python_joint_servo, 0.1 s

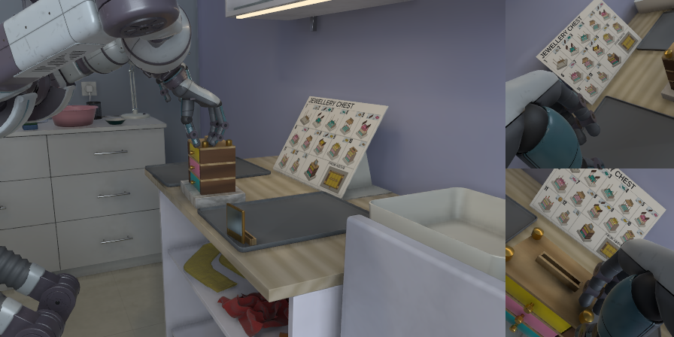R joints 150 39 -105 136 64 -73 85, 581 1 184, 5 -3 -100, 94 33 4, 22, tips 22 37 153, 34 79 154, 9 79 154. L joints 148 102 -86 137 90 -74 24, 501 412 269, 5 -1 -100, -97 23 -6, 28, tips 22 -34 153, 34 -83 155, 9 -82 154. Torso joints 290. Base. Camera 529 -1208 388, 15 96 -23, 99 -15 0
right.servo_j([2.615, 0.678, -1.825, 2.380, 1.108, -1.266, 1.477])
right.gripper.move(0.022)
right.move_thumb(0.022, 0.037, 0.153)
right.move_index(0.034, 0.079, 0.154)
right.move_middle(0.009, 0.079, 0.154)
left.servo_j([2.588, 1.774, -1.496, 2.389, 1.580, -1.298, 0.420])
left.gripper.move(0.028)
left.move_thumb(0.022, -0.034, 0.153)
left.move_index(0.034, -0.083, 0.155)
left.move_middle(0.009, -0.082, 0.154)
torso.move(0.290)
base.move(0.000, 0.000, 0.000)

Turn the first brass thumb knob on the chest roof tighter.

right.servo_j([2.614, 0.679, -1.825, 2.380, 1.108, -1.265, 1.477])
right.gripper.move(0.016)
right.move_thumb(0.022, 0.041, 0.153)
right.move_index(0.034, 0.076, 0.154)
right.move_middle(0.009, 0.076, 0.154)
